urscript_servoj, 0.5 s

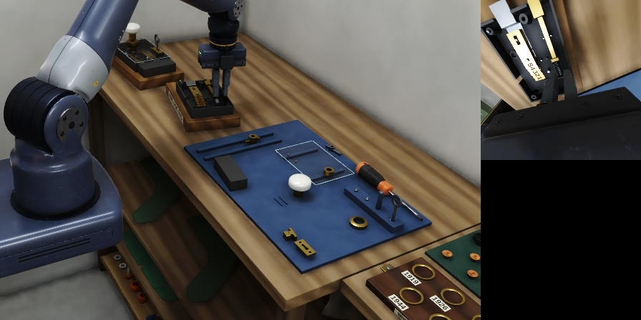R joints -28 52 66 0 62 -50, 550 255 75, 0 0 -100, 98 -21 0, 13. Torso joints 526. Base. Camera -147 -972 755, 45 72 -53, 87 -50 7
servoj([-0.4805, 0.9012, 1.1502, -0.0033, 1.0882, -0.8792])
rq_move(226)
set_torso([0.526])
set_base([0.000, 0.000, 0.0000])

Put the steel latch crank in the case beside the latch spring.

servoj([-0.2875, 0.9322, 1.0571, -0.0037, 1.1527, -0.6509])
rq_move(200)
set_base([0.000, 0.000, -0.0004])
